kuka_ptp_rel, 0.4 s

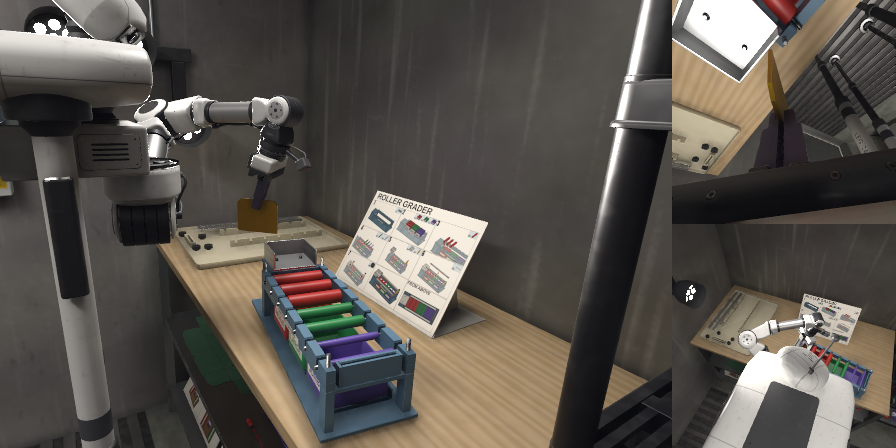R joints -80 114 62 131 50 110 -16, 494 68 287, -21 22 -95, -69 -73 -2, 3. Torso joints 638. Base. Camera 126 -865 516, 51 82 -27, 85 -52 4

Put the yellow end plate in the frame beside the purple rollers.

PTP_REL {A1 16.95, A2 1.85, A3 4.44, A4 -1.49, A5 -4.08, A6 -6.15, A7 -20.79}
GRIP(0.0)
SET_torso({t1 -1.4})
